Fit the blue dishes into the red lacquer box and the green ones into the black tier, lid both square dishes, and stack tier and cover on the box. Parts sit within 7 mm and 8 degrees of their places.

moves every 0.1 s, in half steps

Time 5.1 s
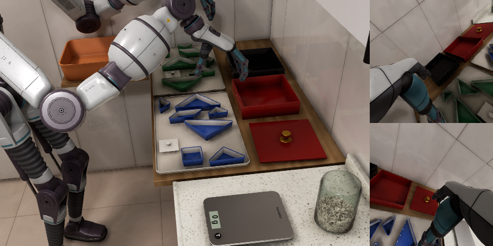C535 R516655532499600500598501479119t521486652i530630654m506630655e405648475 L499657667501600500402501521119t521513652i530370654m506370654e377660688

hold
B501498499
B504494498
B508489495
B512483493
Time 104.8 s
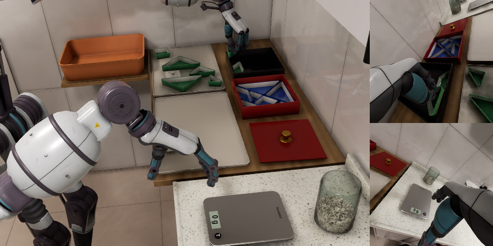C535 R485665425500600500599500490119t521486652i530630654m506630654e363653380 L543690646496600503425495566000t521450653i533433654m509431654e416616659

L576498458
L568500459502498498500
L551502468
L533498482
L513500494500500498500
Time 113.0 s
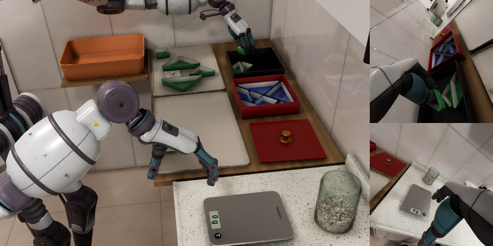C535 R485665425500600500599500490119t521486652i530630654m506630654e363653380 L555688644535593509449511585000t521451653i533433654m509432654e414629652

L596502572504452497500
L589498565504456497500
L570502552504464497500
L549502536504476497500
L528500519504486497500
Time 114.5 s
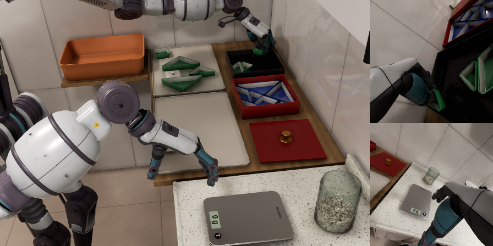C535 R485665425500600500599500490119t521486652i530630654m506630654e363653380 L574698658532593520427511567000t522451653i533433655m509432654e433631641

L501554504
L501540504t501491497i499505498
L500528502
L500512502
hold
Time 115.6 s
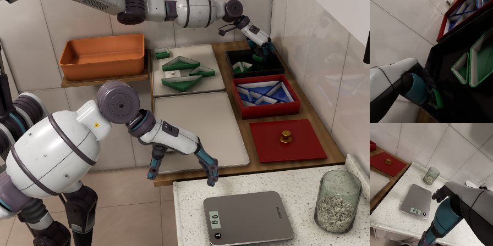C535 R485665425500600500599500490119t521486652i530630654m506630654e363653380 L575706659532593520427511567002t521453653i533431655m509430654e436634636

Lt500501500i500499500m500499500
Lt500503500i500497500m500497500
Lt500507500i500494500m500494500
Lt501508500i500494500m500495500
Lt501508500
L500498502
L500482502t501505501
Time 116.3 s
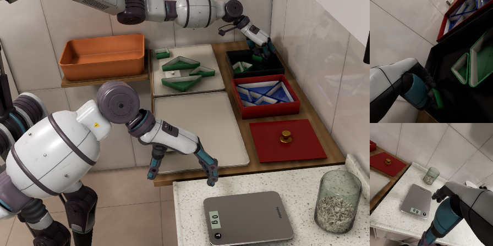C535 R485665425500600500599500490119t521486652i530630654m506630654e363653380 L575706659532593520427511567016t521461652i533425655m509425654e436634636

L500462500t501503501m500499501
L500444500t500498501m500499501
L500440502t500496500
L496456501498498500500
L488478502498494502500
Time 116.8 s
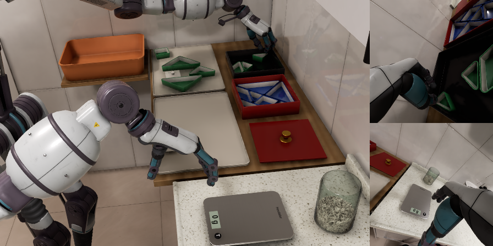C535 R485665425500600500599500490119t521486652i530630654m506630654e363653380 L574694659532593520426511567016t522461653i533425655m509424655e432630642

L466496504497482507500e456484538
L446498504497470509500e432480551
L425498503496460511500e418504539
L417496503494454511500e414542509
L406502509490446514500e413560493
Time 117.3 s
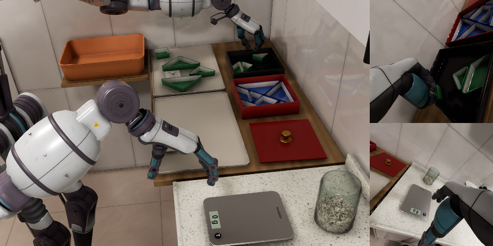C535 R485665425500600500599500490119t521486652i530630654m506630654e363653380 L561693660520595524412507547016t522460653i533425655m509424655e415631651

L395500513489438516500e411550494
L385498515489434516500e411542494
L381498515486432515500
L377504516484432515500
L377502516482432513500
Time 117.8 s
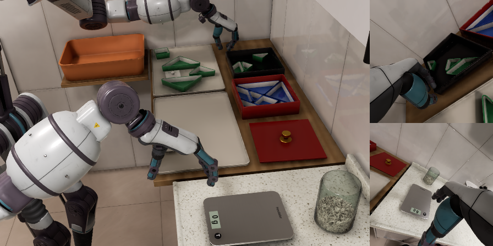C535 R485665425500600500599500490119t521486652i530630654m506630654e363654380 L531693664496599516400497492016t522460653i533425655m509424655e392643648

L377504516482432511500
L377512516481430509500
L381520515481434507500
L391530514483442505500
L412534510487454504500
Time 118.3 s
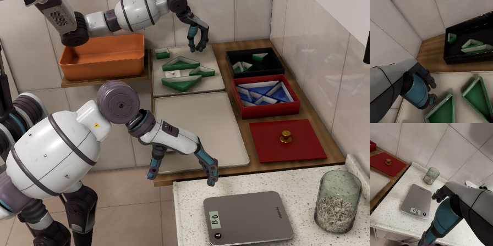C535 R485665425500600500599500490119t521486652i530630654m506630654e363653380 L497696669487599491425484435016t522460653i533425655m509424655e371655638

L440532507491468504500
L468522502494482503500
L488512500
L498506498
hold
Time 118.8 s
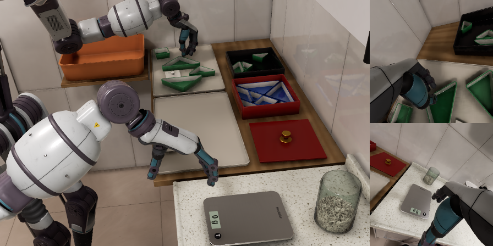C535 R485665425500600500599500490119t521486652i530630654m506630654e363653380 L488701670488598484437480425016t522460653i533425655m509424655e366659633

hold
L500500500
L500502500t500499500i500501500m500503499
L500516500t500495500i500505500m500506499
L500534500
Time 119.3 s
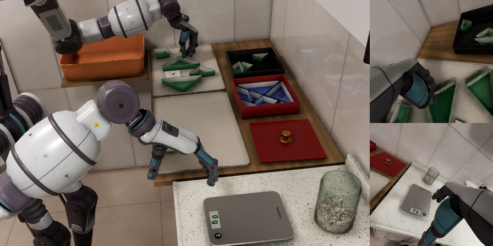C535 R485665425500600500599500490119t521486652i530630654m506630654e363653380 L488702670487598484437480425012t522459653i533426655m509426654e366659633

L500536500t499495500i500505500m500505500
L500524500t499495500i500505500m500504500
L500512500500500500500t500495500i500505500m500499500
Lt500495500i500505500
Lt500497499i500502499m500502500
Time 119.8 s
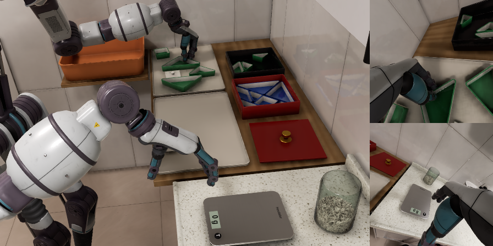C535 R485665425500600500599500490119t521486652i530630654m506630654e363653380 L488707670487598484437479425001t521453654i534432656m509429654e366660631

Lt501490496i499505497m499506498
Lt502484493i498508496m499510496
Lt502482493i498509496
hold
Li498509497
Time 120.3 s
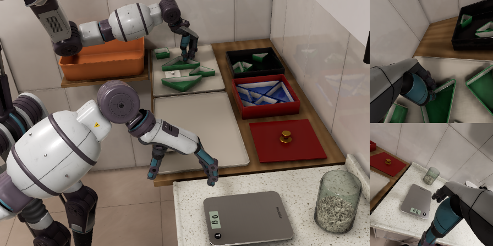C535 R485665425500600500599500490119t521486652i530630654m506630654e363653380 L488708670487598484437479425000t521451653i534433654m509432654e366660631

L500496500
L500494500
L500478500
L500460500
L504434499e506482523
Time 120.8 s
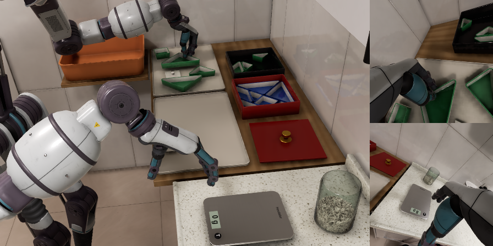C535 R485665425500600500599500490119t521486652i530630654m506630654e363653380 L488703670488598484437480425000t521451653i534433654m509432654e366660632

L508418499
L529418491
L553432480
L582460469
L602484459
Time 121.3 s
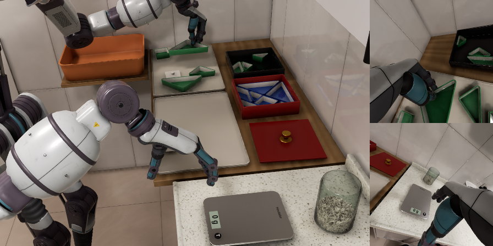C535 R485665425500600500599500490119t521486652i530630654m506630654e363654380 L501686664487598484437480425000t521451653i534433654m509432654e377656638

L615496453
L621498452e612484500
L621498452500500500500
L621498452
L621500450
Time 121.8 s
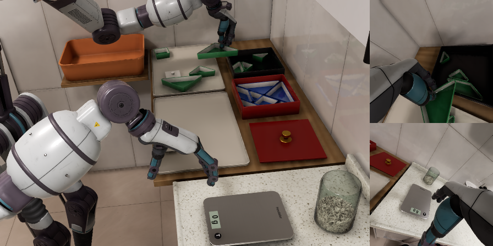C535 R485665425500600500599500490119t521486652i530630654m506630654e363653380 L532686651486598484437478425000t521451653i534433654m509432654e407652636

L623500449
L623500449
L621500450
L612498454
L596500460
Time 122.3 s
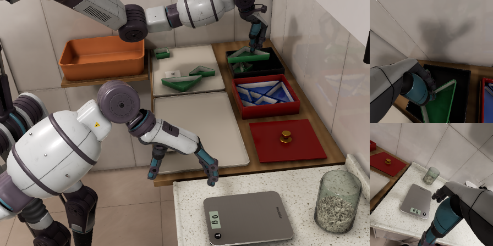C535 R485665425500600500599500490119t521486652i530630654m506630654e363653380 L563685638486598483437478425000t521451653i534433654m509432654e437646624

L570500471
L543500480
L519500491
hold
L500500500
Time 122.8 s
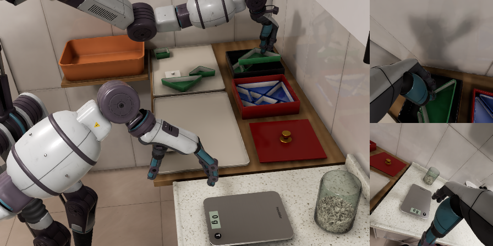C535 R485665425500600500599500490119t521486652i530630654m506630654e363653380 L571686634487598484437479425000t521451653i534433654m509432654e446643618

hold
hold
hold
L500514500498498502500
L500532500498496502500
L500552500498496502500
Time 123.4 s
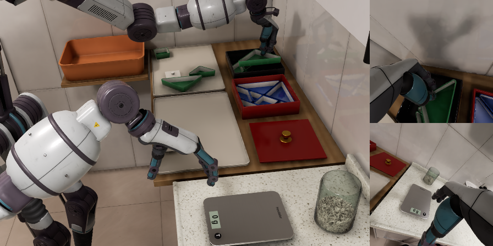C535 R485665425500600500599500490119t521486652i530630654m506630654e363653380 L571689634486598483438478425000t521451653i534433654m509432654e447643617

L500564500
L497564496
L495558495
L495544495
L497530494
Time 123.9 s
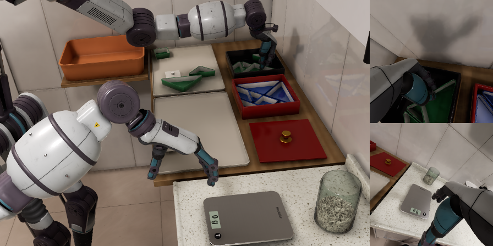C535 R485665425500600500599500490119t521486652i530630654m506630654e363653380 L570704634486597482439477424000t521451653i534433654m509432654e446647613

L499514496
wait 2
L500504500t502487496i498507497m499505498
Lt500496499i499502499m500502499
Lt500501500i500499500m500499500
hold
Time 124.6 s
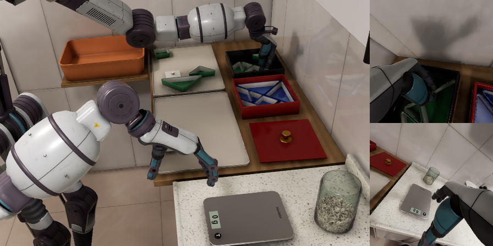C535 R485665425500600500599500490119t521486652i530630654m506630654e363653380 L570706633486597483439478424001t521453653i534432654m509432654e446647613

Li500499500m500499500
Lt500500499i500499500m500499500
Lt500503500i500497500m500497500
Lt500507500i500491500m500492500
Lt501508500i500492500
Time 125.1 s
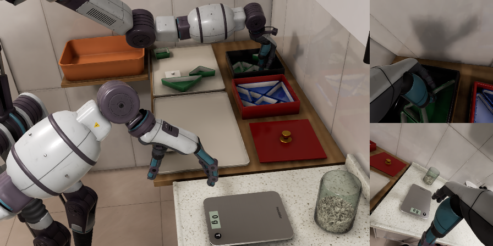C535 R485665425500600500599500490119t521486652i530630654m506630654e363653380 L570706633486597482439477424011t521458653i534427654m509426654e445647613

Lt501505500
hold
hold
L500496500
L500482500
L500462500
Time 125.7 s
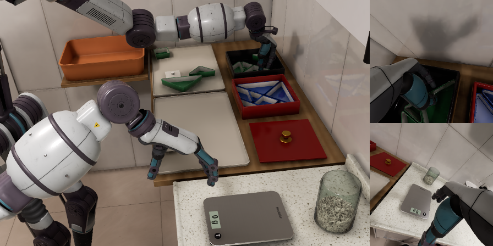C535 R485665425500600500599500490119t521486652i530630654m506630654e363653380 L570705633486597482439477424018t522461653i534423654m509423654e445647613

L500444500e501486518
L500440500
L498456500
L494478499500506502500
L484494499500518500500
